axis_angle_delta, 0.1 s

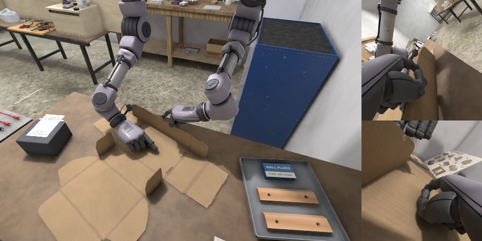R 321 -27 -16, 9 39 -91, 22 89 40, 0, tips 32 79 93, 26 110 121, 5 40 64, -11 37 59, -27 36 54. L 224 55 55, 23 -33 -92, 0 94 -34, 0, tips 32 -78 95, 26 -108 122, 5 -41 64, -11 -38 59, -27 -36 54. Base. Camera 660 284 561, -66 -31 -69, -43 90 1

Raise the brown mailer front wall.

right position: -0.7 -0.7 -1.4; rotation: -1.00 0.02 0.09 3.0; thumb: 0.0 -0.7 0.7; index: -0.3 -2.9 0.5; middle: 0.0 0.0 0.0; ring: 0.0 0.0 0.0; little: 0.0 0.0 0.0
left position: 0.6 -0.4 0.0; rotation: -0.02 0.56 -0.83 6.8; thumb: 0.0 0.0 0.0; index: 0.0 -0.1 0.0; ring: 0.1 0.1 0.0; little: 0.0 0.0 0.0
base: 0.0 0.0 0.0
